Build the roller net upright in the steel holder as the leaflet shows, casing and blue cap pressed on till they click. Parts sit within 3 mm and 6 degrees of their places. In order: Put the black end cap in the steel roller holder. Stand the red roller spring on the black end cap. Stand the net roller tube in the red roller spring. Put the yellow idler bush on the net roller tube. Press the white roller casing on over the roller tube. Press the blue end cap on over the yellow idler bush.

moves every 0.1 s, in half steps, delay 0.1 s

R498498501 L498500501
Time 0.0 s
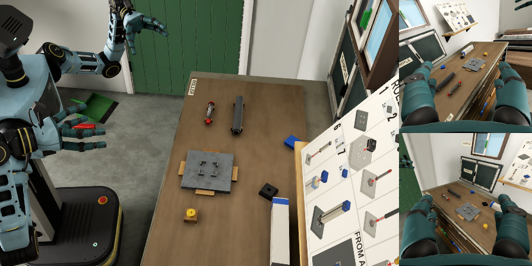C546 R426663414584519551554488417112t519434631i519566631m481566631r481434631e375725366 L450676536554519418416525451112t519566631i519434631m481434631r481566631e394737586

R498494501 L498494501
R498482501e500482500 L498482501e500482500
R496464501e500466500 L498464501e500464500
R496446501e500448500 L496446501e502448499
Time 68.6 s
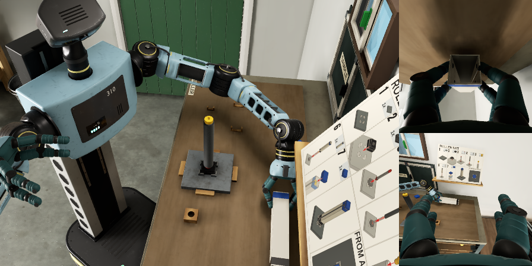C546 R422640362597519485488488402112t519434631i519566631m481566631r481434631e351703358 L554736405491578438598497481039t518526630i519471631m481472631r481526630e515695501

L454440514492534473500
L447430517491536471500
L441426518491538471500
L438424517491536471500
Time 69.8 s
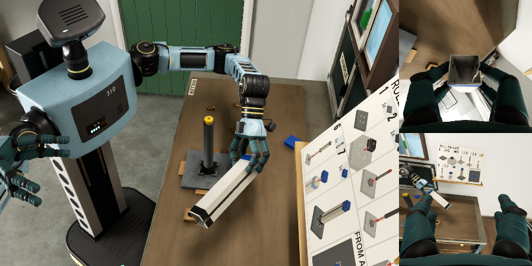C546 R422640362597519485488488402112t519434631i519566631m481566631r481434631e351703358 L526699411491574434554447434039t518526630i519471631m481471631r481526630e517686518

L447424512491536471500
L449424512492536469500
L451424511492536469500
L454426512492534469500
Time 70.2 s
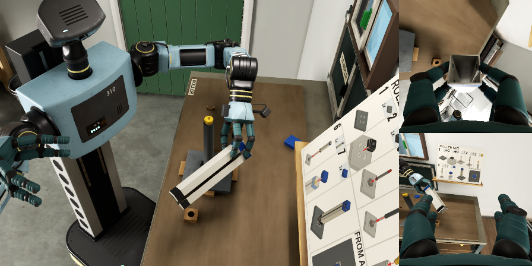C546 R422640362597519485488488402112t519434631i519566631m481566631r481434631e351703358 L517686413490573433528437428039t518526630i519471631m481471631r481526630e517682518

L455428512491534469500
L459430511491534469500
L461430510491534469500e500472487
L463432507491534469500e500470485
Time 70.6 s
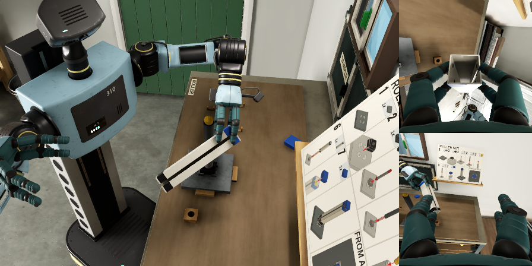C546 R422640362597519485488488402112t519434631i519566631m481566631r481434631e351703358 L510674415490572431499431428039t518526630i519471631m481471631r481526630e517677517

L465432509491534469500e499470484
L467434508492534469500e499474484
L469434508492534469500e498472482
L471436507492534469500
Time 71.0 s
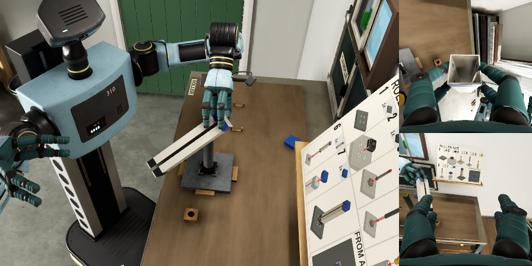C546 R422640362597519485488488402112t519434631i519566631m481566631r481434631e351703358 L504663416490570430471430434039t518526630i519471631m481471631r481526630e517672514

L473438506491534469500
L475440508490532468500
L479448507491530471500
L483456505492524475500
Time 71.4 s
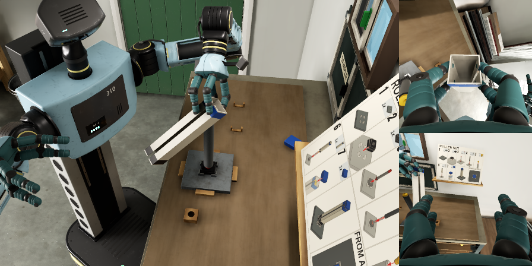C546 R422640361597519485488488402112t519434631i519566631m481566631r481434631e351703358 L499652416489569428446436446039t518526630i519471631m481471631r481526630e517667511

L489464504494520481500
L492472502495516485500
L495482504497510490500
hold
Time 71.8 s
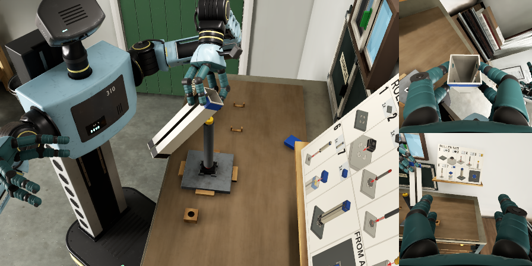C546 R422640361597519485488488402112t519434631i519566631m481566631r481434631e351703358 L497646416489568428432441455039t518526630i519471631m481471631r481526630e516664508

Lt500468486i500550469m500550469
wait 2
L499498503
B499501500
B495508500
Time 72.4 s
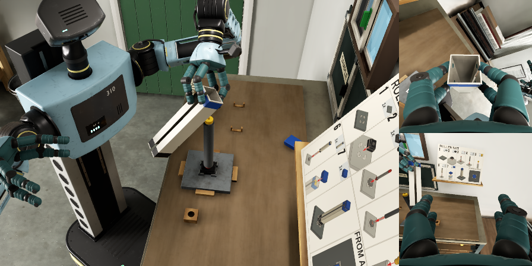C546 R422640361597519485488488402112t519434631i519566631m481566631r481434631e351703358 L497646416489568427431442456039t518526630i519471631m481471631r481526630e516663508

B488521499
B481535499
B476545498
B474547499
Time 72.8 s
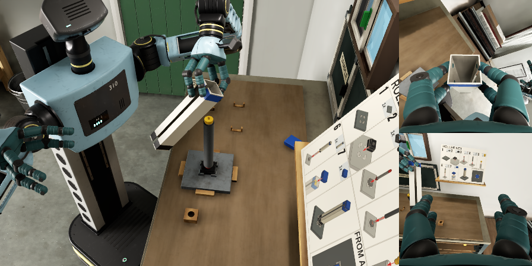C546 R423641372597519485488488402112t519434631i519566631m481566631r481434631e352703367 L498646426489568428431442456039t518526630i519471631m481472631r481526630e517663517

B476543499
B482532499
B490518499
hold
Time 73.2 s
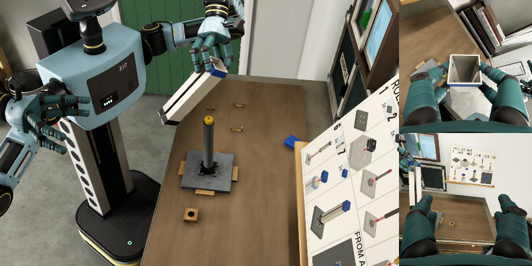C546 R426640393597519485487487402112t519434631i519566631m481566631r481434631e355703387 L502645447489567427431442457039t518526630i519471631m481471631r481526630e521663536

hold
hold
hold
hold
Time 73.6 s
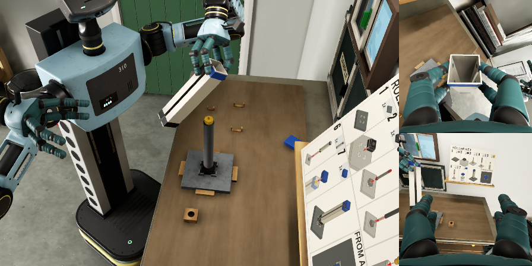C546 R426641390597519485487488402112t519434631i519566631m481566631r481434631e355703388 L502646445489568428431442456039t518526630i519471631m481471631r481526630e521663537

hold
hold
hold
L496494501499504496500
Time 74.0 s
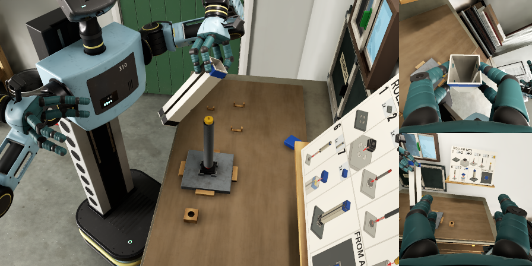C546 R426640391597519485487488402112t519434631i519566631m481566631r481434631e355703388 L502646446489568427431442457039t518526630i519471631m481471631r481526630e521663537

L495486504498506492500
L494478506496512489500
L493474504495516485500
L492468502493520479500
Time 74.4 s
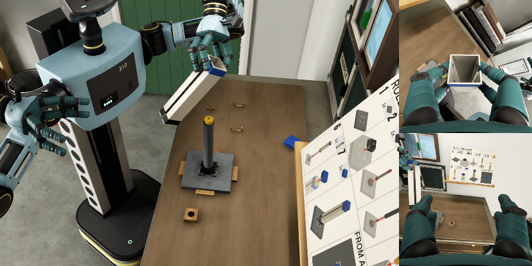C546 R426640391597519485487488402112t519434631i519566631m481566631r481434631e355703388 L501644446489568427426445460039t518526630i519471631m481471631r481526630e521662537

L492462500492524475500
L492460502491528471500
L492460502491528469500
L495462504491528469500
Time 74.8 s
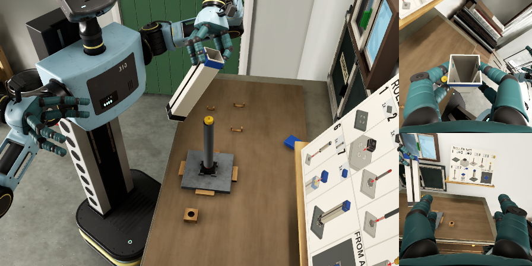C546 R426640391597519485487488402112t519434631i519566631m481566631r481434631e355703388 L500638446488566426414456475039t518526630i519471631m481472631r481526630e520660534

L496466501492528469500
L500468500492528469500
L503472501492528467500
L504478501490528468500
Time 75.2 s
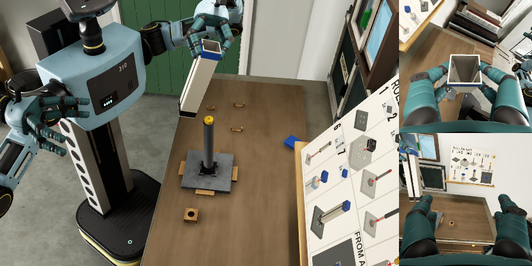C546 R426640391597519485487488402112t519434631i519566631m481566631r481434631e355703388 L500632445488565425404473492039t518526630i519471631m481472631r481526630e519657532

L505482503491528469500
L504490501492524473500
L504496501494520475500
L503502501496516480500
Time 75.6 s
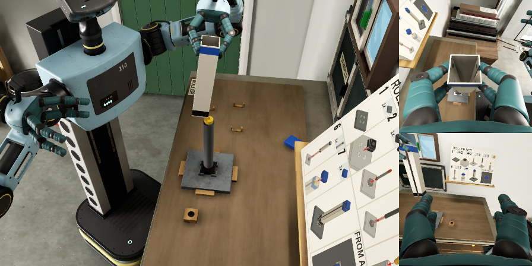C546 R426640391597519485487488402112t519434631i519566631m481566631r481434631e355703388 L501629445488564424401491509039t518526630i519471631m481472631r481526630e518656531

L501504504496512487500
L501502504498506492500
hold
hold
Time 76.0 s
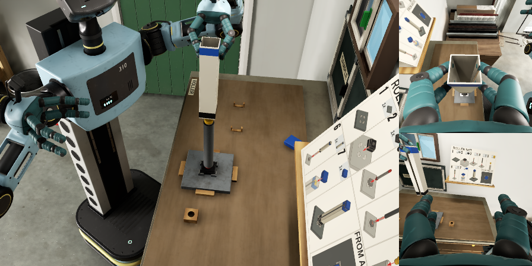C546 R426640391597519485487488402112t519434631i519566631m481566631r481434631e355703388 L501630445488563423401499515039t518526630i519471631m481472631r481526630e519657531

hold
hold
hold
L499500504
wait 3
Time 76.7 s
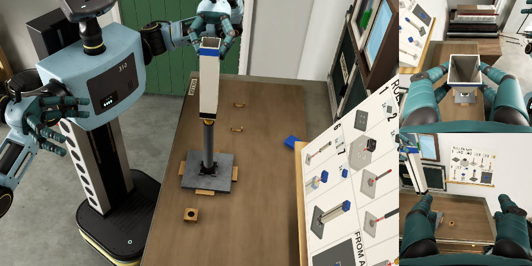C546 R426640391597519485487488402112t519434631i519566631m481566631r481434631e355703388 L501630445488563423401500515039t518526630i519471631m481472631r481526630e519657531

L497510505499500498500
L498522507
L498534507
L499542504t500469487m500550468
L499558503
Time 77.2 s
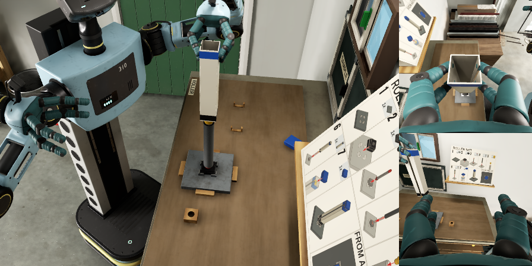C546 R426640391597519485487488402112t519434631i519566631m481566631r481434631e355703388 L501633445489563423401500515039t518526630i519471631m481472631r481526630e520659532

L499574503
L499584504
L499588504
L499588504
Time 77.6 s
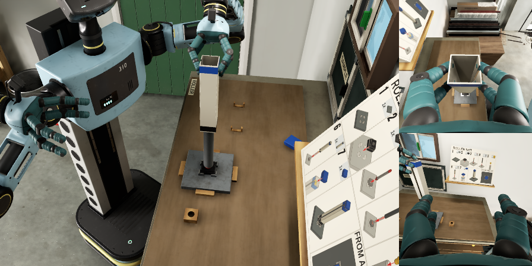C546 R426640391597519485487488402112t519434631i519566631m481566631r481434631e355703388 L501645445489563423401501515039t518526630i519471631m481472631r481526630e522667537

L499588504
L499588504
L499588504
L497590503
